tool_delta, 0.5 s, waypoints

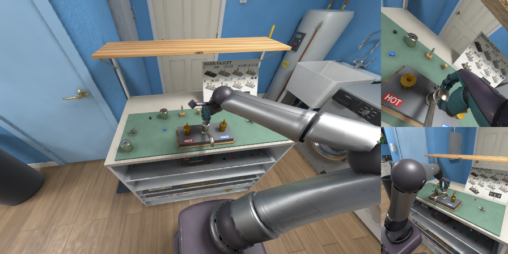R 79 447 481, 0 100 0, -14 0 99, 25, tips 14 26 124, 23 66 125, 5 67 125, -10 43 56, -22 42 51. Base. Head -7 46. Camera 580, 0 72 70, 100 0 0

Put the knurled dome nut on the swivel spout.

R499500501499500603485t503526491i498488496m500488495r500500500l501499500 B500500500
